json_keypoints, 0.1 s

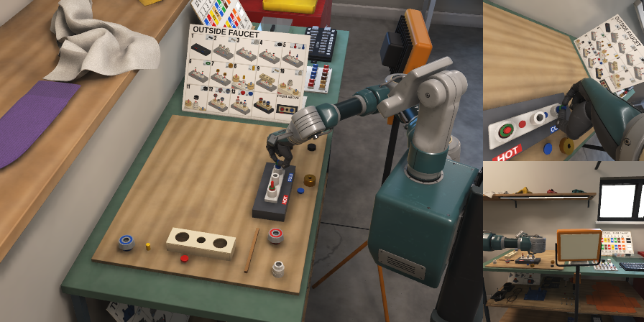R 498 -196 87, 0 -1 -100, 90 -43 0, 2, tips 18 33 107, 18 58 108, 7 43 72, -10 41 64, -22 39 58. Base. Camera -155 1036 1152, 43 -67 -60, -85 -53 0
{"arm": {"points": [498.5, -195.2, 206.6, 487.8, -191.7, 86.6, 508.1, -201.2, 86.6], "thumb": [17.6, 33.0, 106.8], "index": [18.3, 57.6, 108.1], "middle": [6.7, 43.1, 72.1], "ring": [-10.0, 40.8, 64.2], "little": [-21.5, 39.4, 57.9]}, "base": [0.0, 0.0, 0.000]}

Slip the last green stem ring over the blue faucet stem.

{"arm": {"points": [498.3, -195.2, 201.1, 488.1, -191.9, 81.1, 507.3, -200.9, 81.1], "thumb": [17.4, 33.8, 106.1], "index": [18.2, 56.2, 107.2], "middle": [6.7, 43.1, 72.0], "ring": [-10.0, 41.0, 64.2], "little": [-21.1, 39.3, 58.5]}, "base": [0.0, 0.1, 0.000]}
